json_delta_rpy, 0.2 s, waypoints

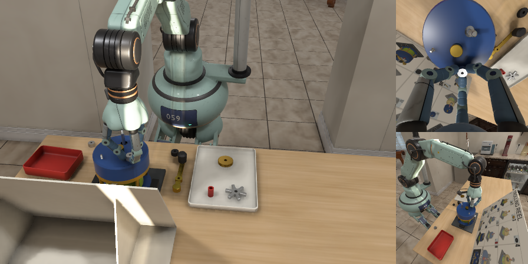R 591 43 147, 0 -1 -100, -24 97 -1, 15, tips 0 -15 146, 15 8 146, -12 8 145. Base. Camera 1197 334 661, -80 -18 -57, -22 98 0

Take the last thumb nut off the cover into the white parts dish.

{"arm": {"position": {"x": -1.0, "y": 0.0, "z": 0.0}, "rotation": {"roll": 0.1, "pitch": 0.5, "yaw": 30.0}, "grip": 0.00, "thumb": {"thumb_x": 0.0, "thumb_y": 10.1, "thumb_z": -4.9}, "index": {"index_x": -14.1, "index_y": -8.7, "index_z": -8.1}, "middle": {"middle_x": 13.2, "middle_y": -5.1, "middle_z": -7.2}}, "base": {"forward": 0.0, "left": -0.1, "turn_left": 0.0}}
